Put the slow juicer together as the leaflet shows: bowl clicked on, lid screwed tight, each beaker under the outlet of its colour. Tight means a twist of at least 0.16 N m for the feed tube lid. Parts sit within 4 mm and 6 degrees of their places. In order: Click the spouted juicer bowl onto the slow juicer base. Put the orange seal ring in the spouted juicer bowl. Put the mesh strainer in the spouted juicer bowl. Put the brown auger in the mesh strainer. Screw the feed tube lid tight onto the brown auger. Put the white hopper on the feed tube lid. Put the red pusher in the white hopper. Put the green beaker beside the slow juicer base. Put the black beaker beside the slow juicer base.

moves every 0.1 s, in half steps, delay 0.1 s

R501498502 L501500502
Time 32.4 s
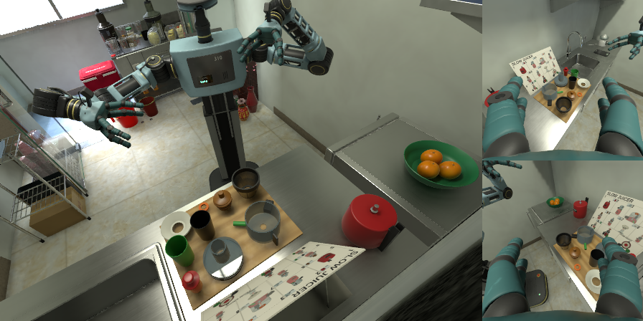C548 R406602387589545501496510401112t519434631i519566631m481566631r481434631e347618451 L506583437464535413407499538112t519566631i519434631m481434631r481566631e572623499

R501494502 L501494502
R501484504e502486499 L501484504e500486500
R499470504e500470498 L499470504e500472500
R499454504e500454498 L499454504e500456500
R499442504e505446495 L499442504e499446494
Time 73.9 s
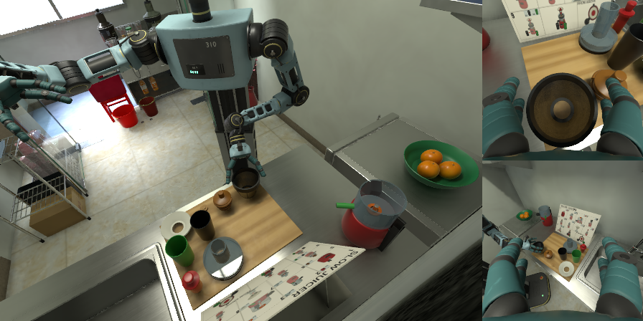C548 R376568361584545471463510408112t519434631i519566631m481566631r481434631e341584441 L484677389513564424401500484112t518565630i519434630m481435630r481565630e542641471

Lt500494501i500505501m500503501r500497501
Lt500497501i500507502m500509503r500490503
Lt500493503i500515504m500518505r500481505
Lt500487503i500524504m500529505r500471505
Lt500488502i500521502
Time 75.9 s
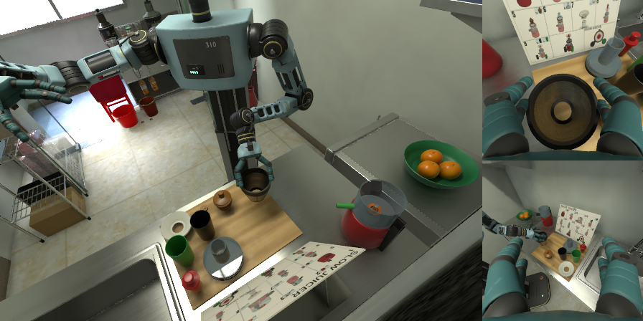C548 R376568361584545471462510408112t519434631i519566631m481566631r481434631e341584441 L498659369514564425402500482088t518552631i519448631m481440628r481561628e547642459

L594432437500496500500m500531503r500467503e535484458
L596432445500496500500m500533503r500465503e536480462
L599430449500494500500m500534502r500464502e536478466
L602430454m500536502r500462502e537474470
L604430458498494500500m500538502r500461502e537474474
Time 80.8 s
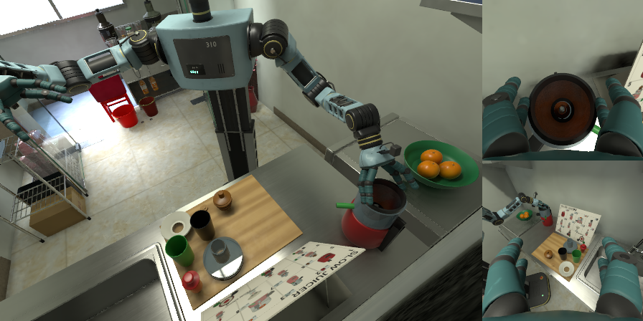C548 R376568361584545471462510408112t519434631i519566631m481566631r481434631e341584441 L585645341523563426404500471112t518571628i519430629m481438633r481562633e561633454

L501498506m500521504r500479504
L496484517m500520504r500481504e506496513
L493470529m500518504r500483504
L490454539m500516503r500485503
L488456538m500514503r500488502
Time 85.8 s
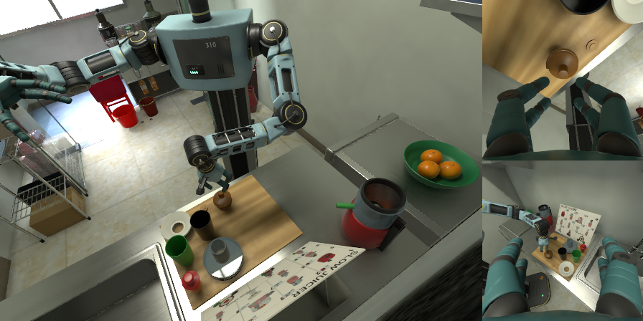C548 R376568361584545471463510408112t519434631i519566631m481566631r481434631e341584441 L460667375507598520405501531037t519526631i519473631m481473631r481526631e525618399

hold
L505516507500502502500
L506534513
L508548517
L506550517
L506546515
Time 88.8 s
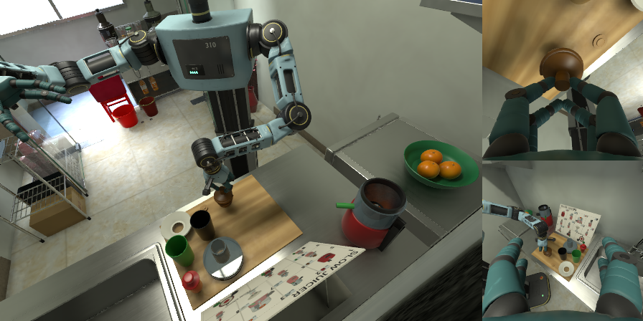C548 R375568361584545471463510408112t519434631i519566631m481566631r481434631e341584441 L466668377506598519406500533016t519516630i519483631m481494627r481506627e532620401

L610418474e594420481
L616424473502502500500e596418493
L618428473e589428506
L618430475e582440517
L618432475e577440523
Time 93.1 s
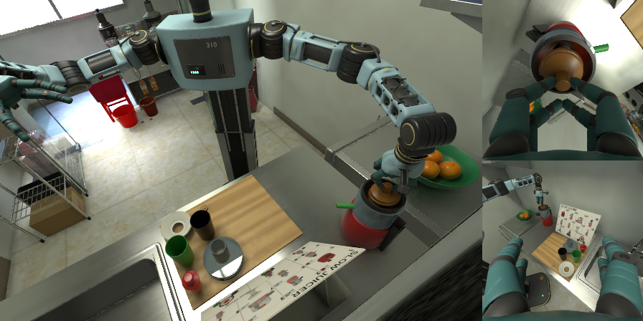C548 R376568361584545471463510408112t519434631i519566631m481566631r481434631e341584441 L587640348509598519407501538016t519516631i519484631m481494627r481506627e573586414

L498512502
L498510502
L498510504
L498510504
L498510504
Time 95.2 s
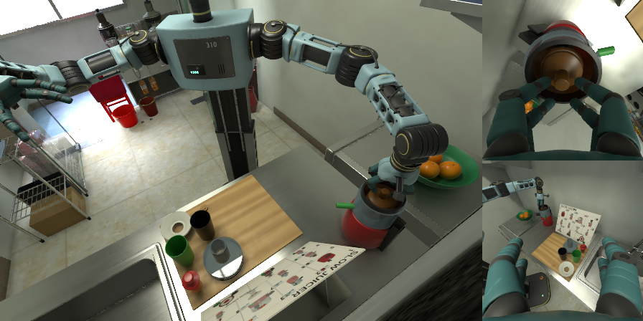C548 R376568361584545471462510408112t519434631i519566631m481566631r481434631e341584441 L586646347509598520407501538033t519525631i519475631m481478630r481522630e573587413

hold
hold
L496476498t500512500i500489500m500487500r500513500
L489454493500500498500t500513500i500487500m500486500r500514500
L468444487498498498500m500488500r500512500
L444452486498494498500t500505500i500494500
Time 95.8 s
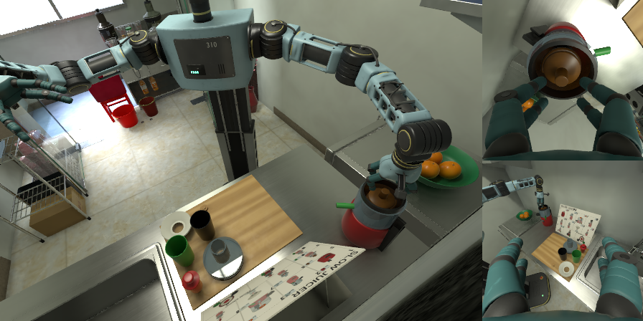C548 R376568361584545471462510408112t519434631i519566631m481566631r481434631e341584441 L585640346509598519407502537054t519535631i519465631m481465631r481535631e572586412

L414474486496490498500e488494483
L394498486494486501500e488498483
L382518487494482501500e484508484
L380528489492480501500
L380534489492478503500
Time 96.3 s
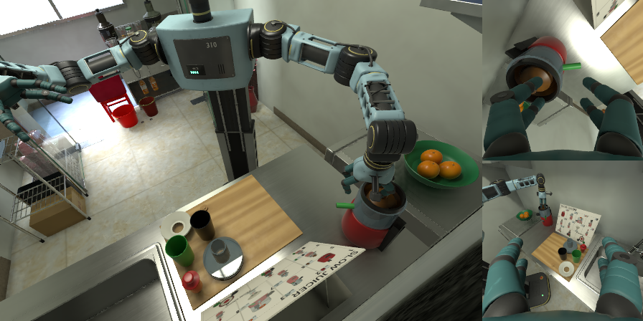C548 R376568361584545471462510408112t519434631i519566631m481566631r481434631e341584441 L563640342509598516404504527057t519537631i519463631m481463631r481537631e570586410

L380538491490476503500
L380540491490476503500
L382542493490476503500
L382544493490478503500
L384546493490480503500
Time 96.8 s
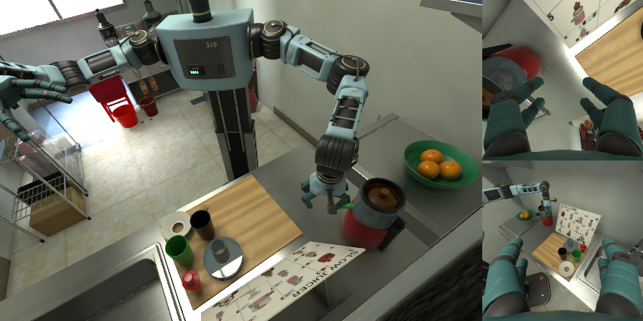C548 R376568361584545471462510408112t519434631i519566631m481566631r481434631e341584441 L536649339505599510401504509057t519537631i519463631m481463631r481537631e564592405

L386546493490480503500e454522469
L389546494492482503500
L403540495494486503500
L423532497494492503500
L456518499496496502500
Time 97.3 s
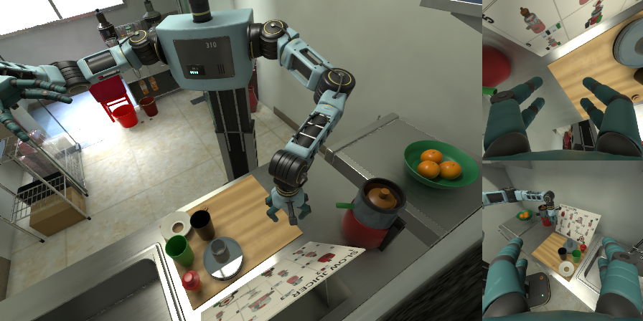C548 R376568361584545471462510408112t519434631i519566631m481566631r481434631e341584441 L513658337503600506400503497057t519537631i519463631m481463631r481537631e554597399

hold
L498500502
hold
hold
hold
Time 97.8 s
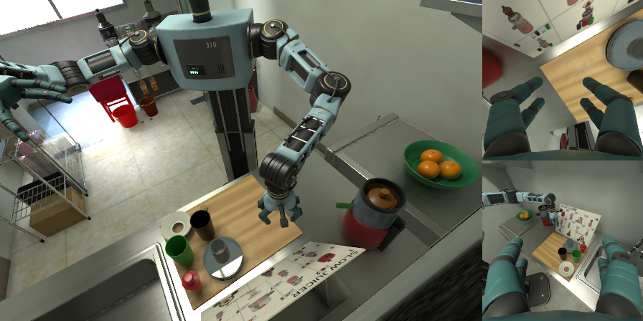C548 R376568361584545471462510408112t519434631i519566631m481566631r481434631e341584441 L511659337502600505400503496057t519537631i519463631m481463631r481537631e553598398

hold
hold
L502500502
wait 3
B502497500
B509487501
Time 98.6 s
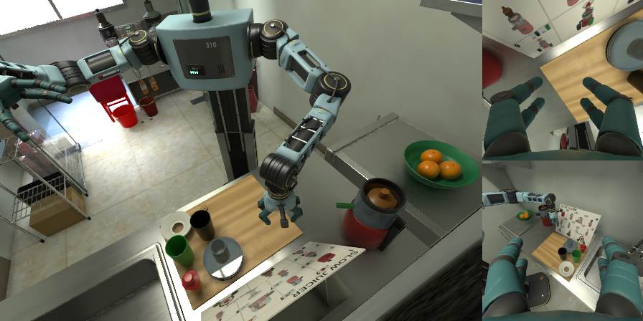C548 R376568361584545471462510408112t519434631i519566631m481566631r481434631e341584441 L511659337502600505400502496057t519537631i519463631m481463631r481537631e552598398

L500498502 B519473503
B527462504
B531457504
B530458504
B526464504
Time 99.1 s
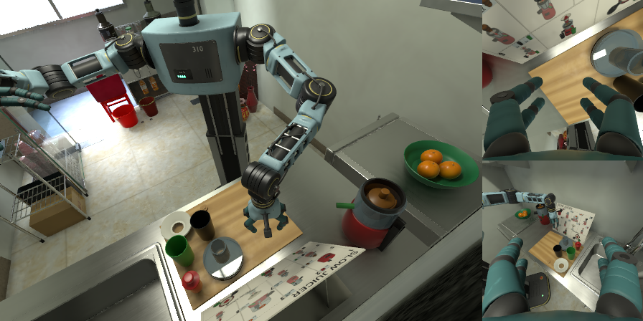C548 R362568352585545471463510408112t519434631i519566631m481566631r481434631e326584432 L497659330502600505400502495057t519537631i519463631m481463631r481537631e537598391

B518475503
B508489501
hold
hold
hold
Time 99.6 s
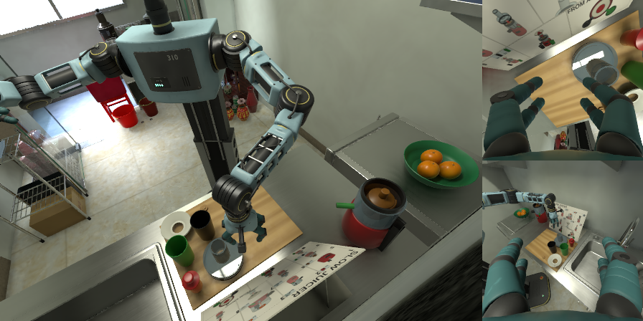C548 R351568346585545472464510407112t519434631i519566631m481566631r481434631e314584425 L487659324502600505400502494057t519537631i519463631m481463631r481537631e528598386

hold
hold
hold
hold
hold
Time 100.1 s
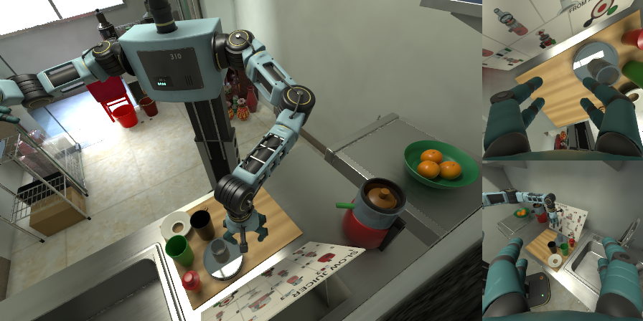C548 R350568345585545472464510407112t519434631i519566631m481566631r481434631e315584425 L485660323502600505400503494057t519537631i519463631m481463631r481537631e527598386

hold
hold
hold
E502500
E519502
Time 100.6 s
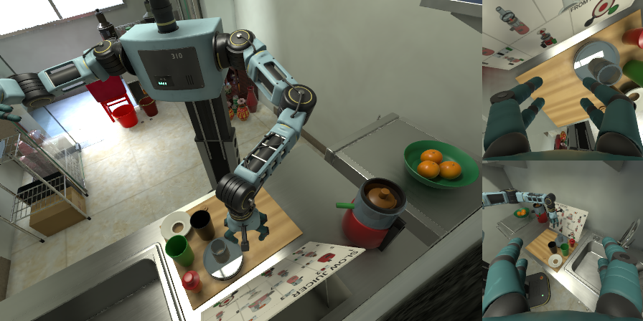C548 R351568345585545472464510407112t519434631i519566631m481566631r481434631e314584425 L486659324502600505400502494057t519537631i519463631m481463631r481537631e527598386

E549504
E580507
E599508
E596508
E572506
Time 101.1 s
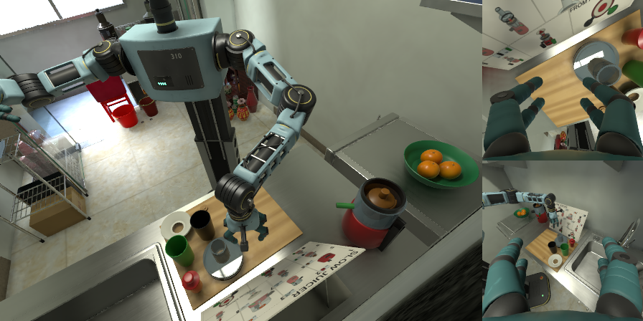C548 R351568346585545472464510407112t519434631i519566631m481566631r481434631e314584425 L486659324502600505400503494057t519537631i519463631m481463631r481537631e527598386

hold
hold
hold
hold
hold
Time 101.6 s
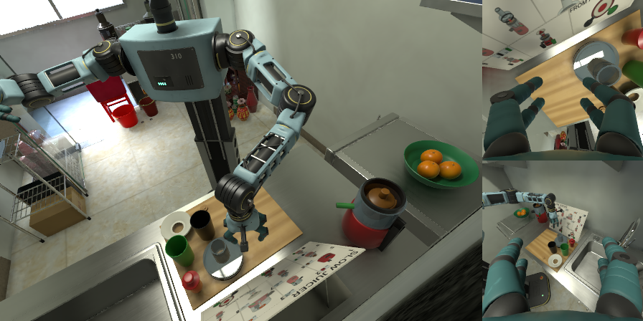C548 R350568346585545472464510407112t519434631i519566631m481566631r481434631e314584425 L486659324502600505400503494057t519537631i519463631m481463631r481537631e527598386

hold
L497498503
L471500500497496501500
L440500497497492501500
L407506493495486502500
L386514491493482501500
L394530492492482503500
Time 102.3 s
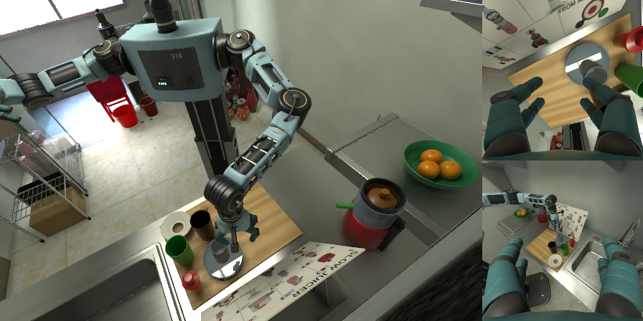C548 R351568346585545472464510407112t519434631i519566631m481566631r481434631e314584425 L475660323501600503401502489057t519537631i519463631m481463631r481537631e518600382

L418540496495486502500
L454532499497492503500
hold
hold
hold
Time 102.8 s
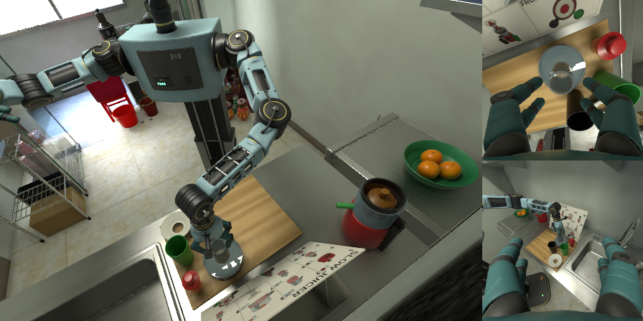C548 R350568345585545472464510407112t519434631i519566631m481566631r481434631e314584425 L461666321500600501402500481057t519537631i519463631m481463631r481537631e510603380

hold
L504520502
L505542502498498499500
L505558504e488516503
L505562504
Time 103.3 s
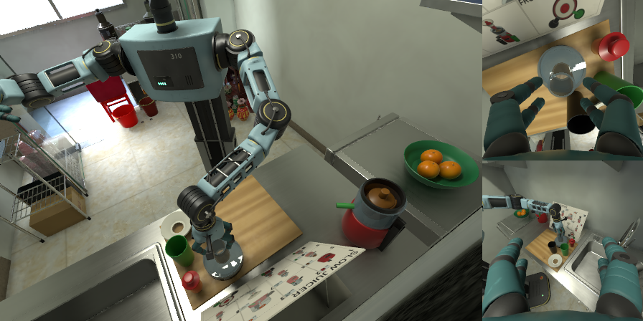C548 R350568345585545472464510407112t519434631i519566631m481566631r481434631e314584425 L461670321500600500402500480057t519537631i519463631m481463631r481537631e509605381

L504554502
L503546503
L503528503
hold
hold
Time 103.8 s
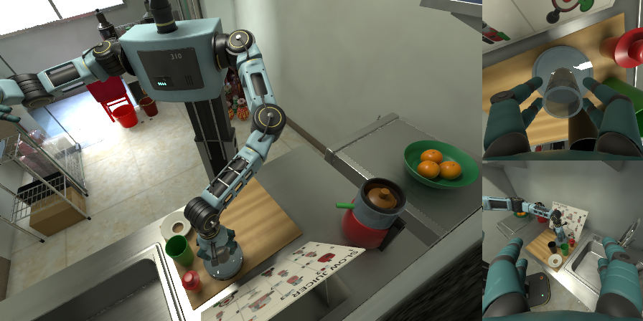C548 R350568345585545472464510407112t519434631i519566631m481566631r481434631e314584425 L462681321500600500402500480057t519537631i519463631m481463631r481537631e507608381

hold
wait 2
Lt500488500i500512500m500512500r500488500
hold
Lt500488500i500512500m500512500r500488500
Lt500497499i500504499m500503499r500496499
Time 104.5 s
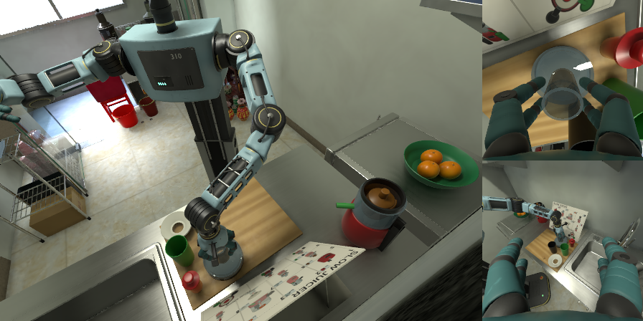C548 R350568345585545472464510407112t519434631i519566631m481566631r481434631e314584425 L462681321500600500402500480039t519527631i519472631m481472631r481528631e507608381

Lt500493498i500511497m500512497r500488497
Lt500487496i500520493m500521493r500479493
Lt500484495i500525491m500526491r500474491
Lt500485495
L505486504t500488496i500520493m500521493r500479492
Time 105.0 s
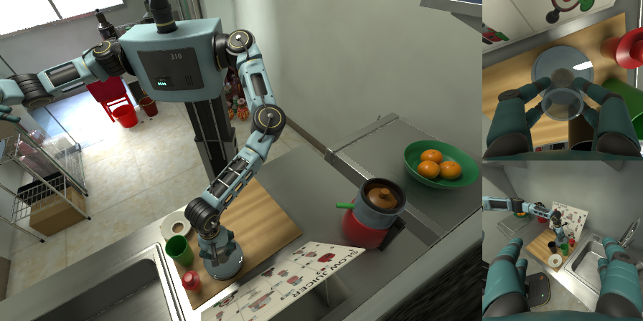C548 R350568345585545472464510407112t519434631i519566631m481566631r481434631e314584425 L462681321500600500402500480031t519523630i519476630m481475631r481525631e507608381

L511466505t500489497i500519494m500519494r500480493
L530444507499496502500
L561430510499490502500
L589424516500486500500t500487496i500522492m500522492r500477492
L605424521502482501500t499485495i500524491m500525491r500474490e587464526
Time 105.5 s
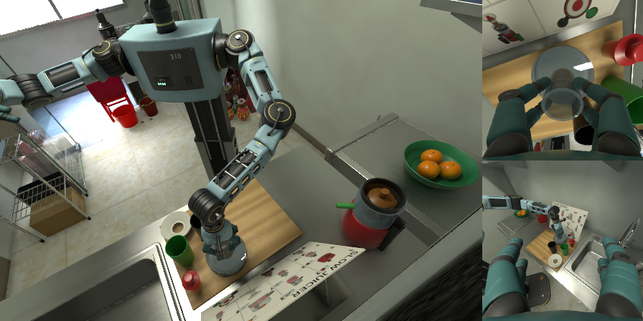C548 R350568345585545472464510407112t519434631i519566631m481566631r481434631e314585425 L470670322500600499403500476031t519523630i519476630m481475631r481525631e518604383

L610426523502480501500t499484494i500527489m500528489r500471488
L611426521502478501500
L609426520503478499500
L609426520503476499500r500472489
L609426520503474499500
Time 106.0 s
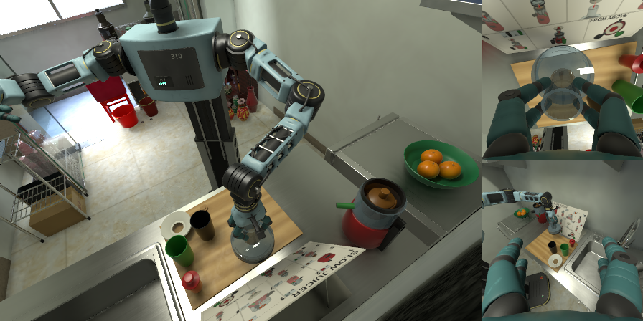C548 R351568345585545472464510407112t519434631i519566631m481566631r481434631e314584425 L494654327500600499408499460030t519522630i519476630m481475631r481525631e536596392

L609426520503474499500
L608426522502472501500
L608426522500472500500
L609426520501472498500
L609428520501472498500
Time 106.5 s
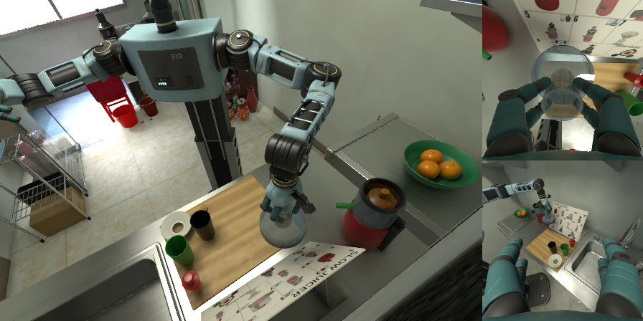C548 R351568345585545472464510407112t519434631i519566631m481566631r481434631e314584425 L517638331500600499418499442030t519522630i519476630m481475631r481525631e547589402

L611432521503472499500
L613434522502472501500
L615440523500472500500
L616446524500474500500
L620456525501474498500
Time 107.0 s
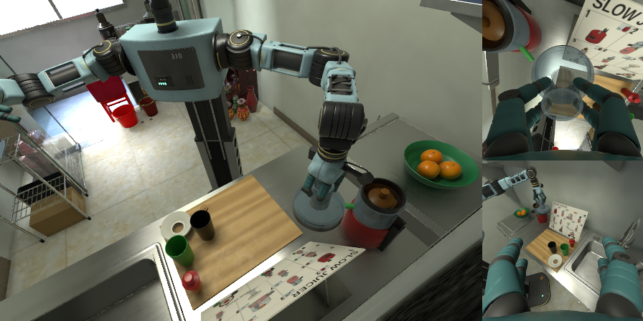C548 R351568345585545472464510407112t519434631i519566631m481566631r481434631e314584425 L542624335499600499432499427030t519522630i519476630m481475631r481525631e553583411

L623466524501476498500
L625478525501476498500
L627490524501478498500e506486505
L625500525501480498500
L621508524499484497500
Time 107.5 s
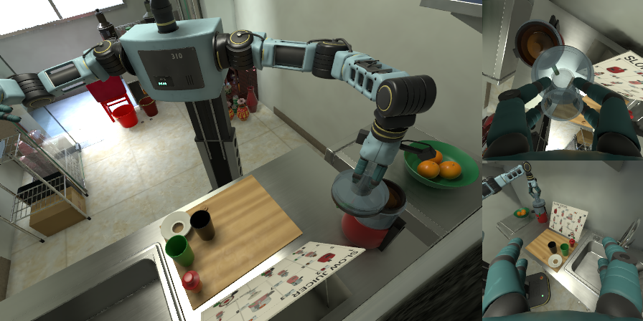C548 R351568345585545472464510407112t519434631i519566631m481566631r481434631e314584425 L570620340499600500446500416030t519522630i519476630m481475631r481525631e555580414

L602516522499488497500
L578518517499492497500
L547514512
hold
hold
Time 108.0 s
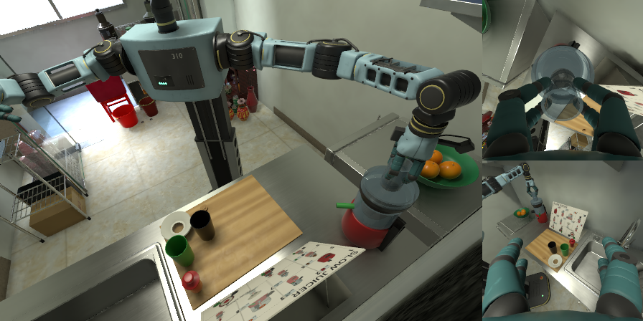C548 R351568345585545472464510407112t519434631i519566631m481566631r481434631e315584425 L586623343499600500451500413030t519522630i519476630m481475631r481525631e554580412

L498498504501498498500
L498498504
hold
hold
L494514504
L491530505501500498500
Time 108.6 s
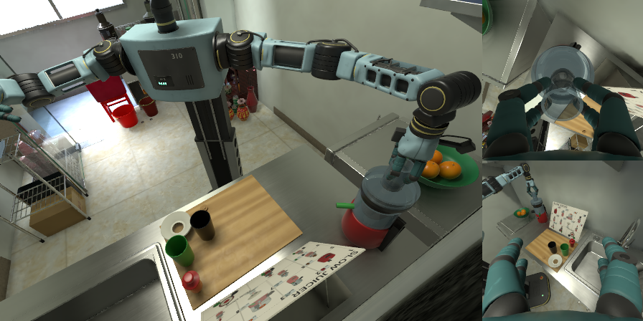C548 R351568345585545472464510407112t519434631i519566631m481566631r481434631e314584425 L586624343500600500452500412030t519522630i519476630m481475631r481525631e554581412

L491536505
L496530505
L497524503
L498518504
L498510504
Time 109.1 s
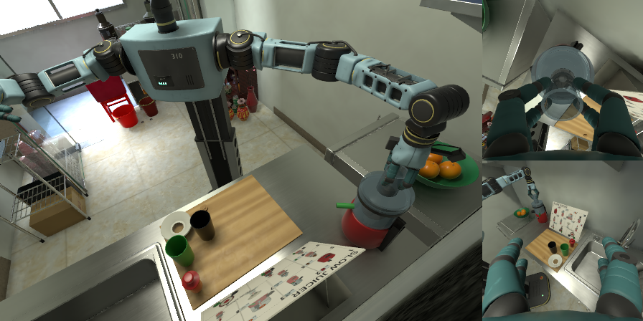C548 R351568345585545472464510407112t519434631i519566631m481566631r481434631e315584425 L585631343501600501452501412030t519522630i519476630m481475631r481525631e554582413

hold
hold
hold
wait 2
L499500502500514500500
L499502502500538500500
